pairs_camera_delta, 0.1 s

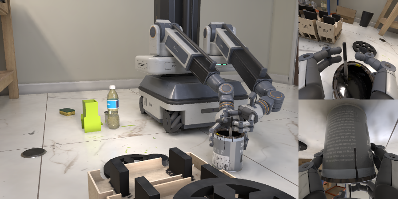R 299 167 1025, -13 80 -58, 99 3 -17, 101, tips 0 -61 146, 12 57 147, -12 56 147. L 278 86 957, -85 33 -41, -51 -32 80, 29, tips 0 23 129, 12 -22 131, -12 -23 131. Camera 454, 0 -98 -20

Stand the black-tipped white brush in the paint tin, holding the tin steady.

R: position x=+0 y=-1 z=+0 rotation rx=+0.0 ry=+0.0 rz=+0.0 grip=-15 thumb thumb_x=+0 thumb_y=+34 thumb_z=+0 index index_x=+0 index_y=-24 index_z=+0 middle middle_x=+0 middle_y=-24 middle_z=+0 | L: grip=+1 thumb thumb_x=+0 thumb_y=+1 thumb_z=+1 index index_x=+0 index_y=+0 index_z=+0 middle middle_x=+0 middle_y=+0 middle_z=+0
